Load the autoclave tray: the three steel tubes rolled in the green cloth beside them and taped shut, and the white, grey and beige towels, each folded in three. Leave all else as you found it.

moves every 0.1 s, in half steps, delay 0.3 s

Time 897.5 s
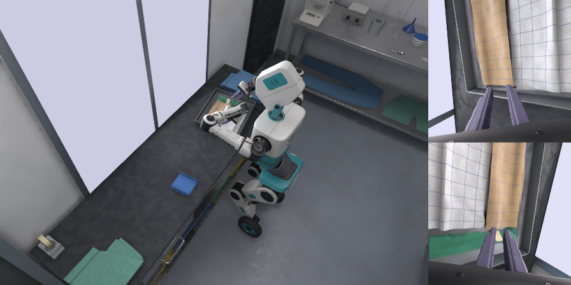C551 R551885665446582519427443538016e660830673 L525886608451582529577557470028e504816539

R500470500494500487500 L500468500494502487500
R500478500495500491500 L500476500495500491500
R500488500497500495500 L500488500497500495500
hold
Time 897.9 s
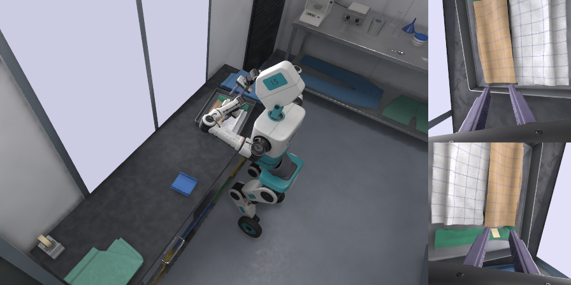C551 R551876666455588514421453539040e654825674 L525877608460588525582546466040e502812535

hold
hold
R506488501500500498510 L503488496500500498510
R512474502498500498520 L506474491500500498520
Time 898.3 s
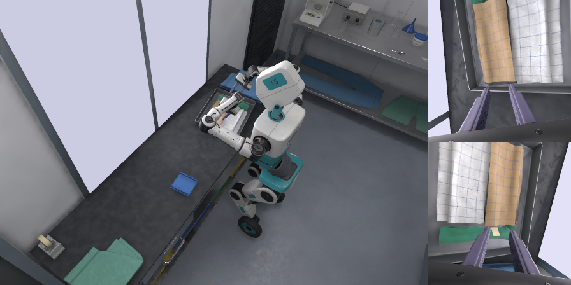C551 R551873666459590512419458541040e651824674 L525874608465591523584542465040e502811534

R516464503498500498500 L509464485498500498500
R520460503497500495529 L509460483499500496529
R522454504497498495500 L509454481499500494500
R522450502497498495523 L512450480497500493510
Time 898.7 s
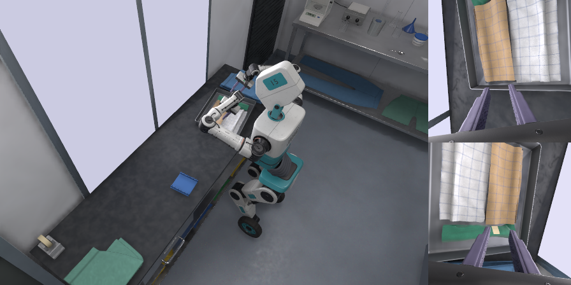C551 R553869666460591511418459541040e652823674 L526870607466591523584541465046e502810533

R524448504497500495500 L512446478497500493500
R524446504495500493509 L512444480499500494510e503472482
R526446504495500493500 L512444478499502494500e505470483
R526446504497500495510 L512444478497502493510e505474485
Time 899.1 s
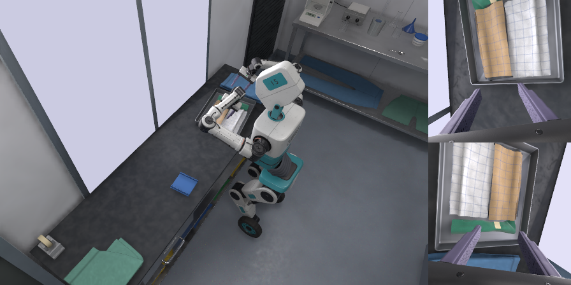C551 R558859667463592509417463541079e653820674 L529860602470593522586537464079e502806530

R524446504497500495500 L512444478497500493500e509468483
R524446504497500493510e495474495 L514446478497500493510e514454476
R522450502497498493500 L512448480499500496500e512458478
R522454502497498495510 L511452482499500496509e509474485
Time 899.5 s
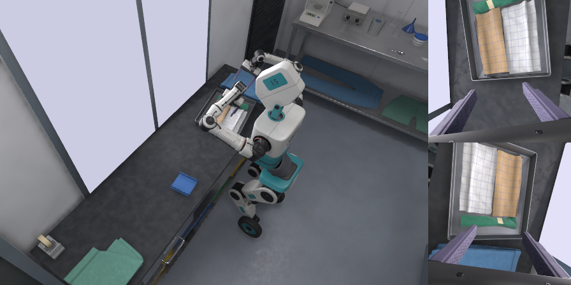C551 R563847668466594506415467542098e653817673 L531847598475594522587532463099e502800526

R518460503497500495500 L509458485499500496500e508480489
R516464503497500495510 L506464487499500496510e509478485
R514472502 L506470489499500496500e508480487
R510480502 L506480491e505488493
